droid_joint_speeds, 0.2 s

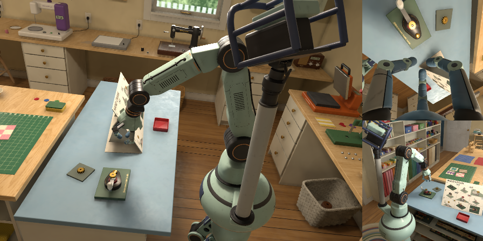R joints -15 7 115 -17 41 71, 452 78 243, 26 -10 -96, 68 -69 25, 22, tips 0 -22 143, 15 8 143, -15 8 143. Torso joints 309. Base. Camera 76 924 958, 15 -82 -55, -96 -25 12

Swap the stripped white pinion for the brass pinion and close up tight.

[-0.07, 0.73, -0.55, 0.57, 0.30, -0.99, 0.71, 0.000, -0.086, 0.039, 0.120, 0.064, 0.055, -0.120, 0.065, 0.055, 0.000, 0.000, 0.000, 0.00]
